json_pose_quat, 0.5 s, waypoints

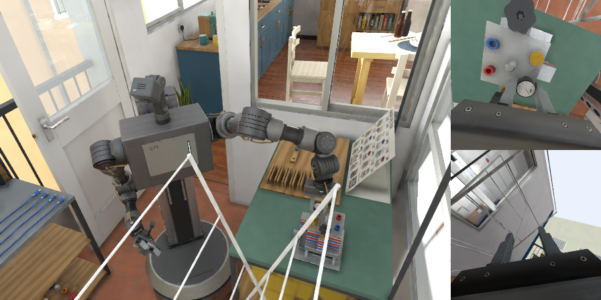R 345 -173 785, 81 19 55, -31 -67 68, 50. L 533 462 956, 0 0 -100, -60 -80 0, 34. Base. Camera 1220 -91 1862, -77 23 -59, 33 94 -6
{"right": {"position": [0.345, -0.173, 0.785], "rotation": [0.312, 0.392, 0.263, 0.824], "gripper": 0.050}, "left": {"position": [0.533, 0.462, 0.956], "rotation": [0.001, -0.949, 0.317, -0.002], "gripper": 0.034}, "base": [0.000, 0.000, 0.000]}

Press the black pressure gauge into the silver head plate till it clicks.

{"right": {"position": [0.344, -0.174, 0.785], "rotation": [0.312, 0.392, 0.263, 0.825]}, "left": {"position": [0.533, 0.462, 0.962], "rotation": [-0.001, -0.949, 0.317, -0.001], "gripper": 0.046}}
